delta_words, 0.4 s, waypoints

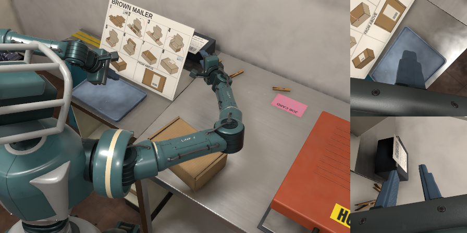R 108 908 1125, -27 17 95, -5 -99 16, 34. L -215 842 938, 41 82 41, -13 49 -86, 0. Base. Camera 1041, 0 75 66, 100 0 0

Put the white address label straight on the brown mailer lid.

R left 20 down 43 away 70 tipnear 4 cw 4 tipleft 11 L up 1 B500500500
